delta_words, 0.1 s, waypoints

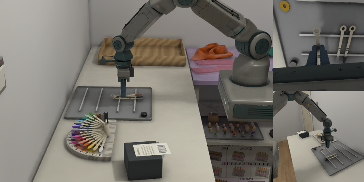R -54 736 1800, 0 100 1, -8 -1 100, 7. Base. Camera 806, 0 37 93, 100 0 0

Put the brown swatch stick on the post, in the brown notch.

R left 20 up 50 near 80 ccw 33 close 7 B500500500
